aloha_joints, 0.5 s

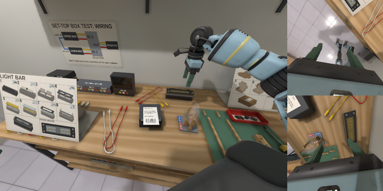R joints 127 58 -84 82 -86 105 -36, 543 -422 201, 1 1 -100, 87 -49 0, 80. L joints 139 61 -80 123 116 -107 -112, 372 270 260, 0 -1 -100, 0 -100 1, 80. Torso joints 405. Base. Head -21 39. Camera 194 -31 471, 72 -28 -63, -36 -93 0
[2.428, 1.059, -1.401, 2.146, 2.031, -1.876, -1.961, 0.73, 2.221, 1.018, -1.464, 1.434, -1.506, 1.829, -0.624, 0.73, 0.405, 0.000, 0.000, 0.000, -0.368, 0.684]

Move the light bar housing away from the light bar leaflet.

[2.428, 1.059, -1.401, 2.146, 2.031, -1.875, -1.961, 0.73, 2.251, 1.135, -1.380, 1.908, -1.343, 1.888, -0.233, 0.73, 0.405, 0.000, 0.000, 0.000, -0.369, 0.684]
